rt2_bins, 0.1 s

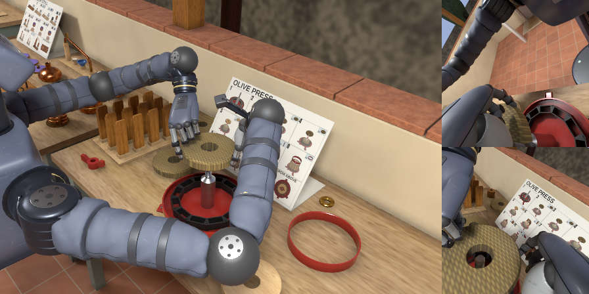R 535 -203 256, -21 26 -94, 79 62 0, 43, tips 7 9 123, 12 90 125, 7 45 63, -10 43 56, -22 42 51. L 455 -105 255, 15 -18 -97, 78 63 0, 43, tips 23 -8 125, 18 -88 126, 7 -45 63, -10 -43 56, -22 -42 51. Base. Camera -55 -802 833, 56 61 -56, 76 -65 4

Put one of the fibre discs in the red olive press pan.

0 127 128 113 128 128 128 181 128 128 128 128 128 128 128 128 128 128 128 128 128 128 128 128 128 112 128 128 128 181 128 128 128 128 128 128 128 128 128 128 128 128 128 128 128 128 128 128
